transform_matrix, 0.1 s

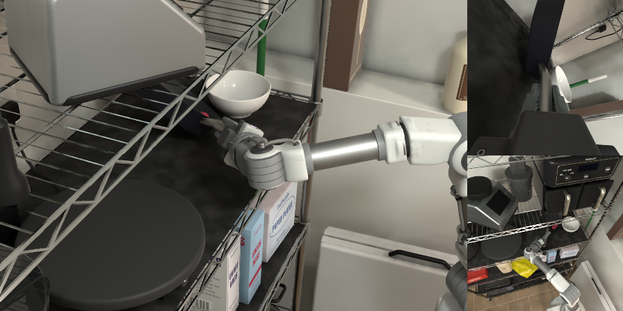R 559 38 91, 63 -73 -27, -26 -53 81, 20. Camera 93 1087 801, 32 -76 -56, -92 -40 2
matrix: 0.727 -0.262 0.634 0.559 0.443 -0.526 -0.726 0.038 0.524 0.809 -0.266 0.091; gripper: 0.020

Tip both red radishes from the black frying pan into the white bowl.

matrix: 0.716 -0.308 0.626 0.555 0.399 -0.555 -0.730 0.038 0.572 0.773 -0.274 0.065; gripper: 0.000
